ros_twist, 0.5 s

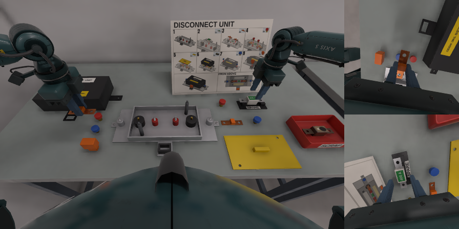R 556 -346 65, 0 0 -100, -100 -2 0, 44. L 419 296 114, 0 0 -100, 100 1 0, 21. Base. Head 0 50. Camera 106 0 459, 64 0 -77, 0 -100 0

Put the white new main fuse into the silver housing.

right_twist: {linear: {x: 0.005, y: -0.004, z: -0.047}, angular: {x: 0.02, y: 0.00, z: -0.02}}
right_gripper: {position: 0.044}
left_twist: {linear: {x: 0.000, y: 0.000, z: 0.000}, angular: {x: 0.00, y: 0.00, z: 0.00}}
left_gripper: {position: 0.012}
cmd_vel: {linear: {x: 0.000, y: 0.000}, angular: {z: 0.000}}
head: {pan: 0.00, tilt: 0.00}
